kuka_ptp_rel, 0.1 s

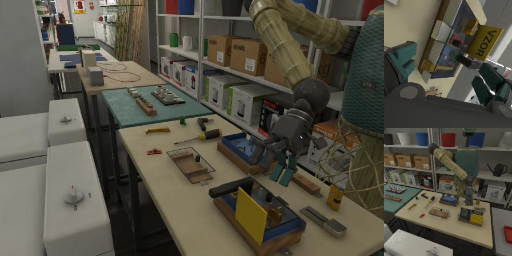R joints 111 6 57 97 60 49 7, 819 209 95, 63 21 -75, 73 16 66, 112. Torso joints 638. Camera 1216 625 452, -38 -83 -40, -91 41 2

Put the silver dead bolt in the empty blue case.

PTP_REL {A1 -1.23, A2 -1.08, A3 2.26, A4 -2.58, A5 5.02, A6 3.45, A7 -2.96}
SET_torso({t1 -1.2})
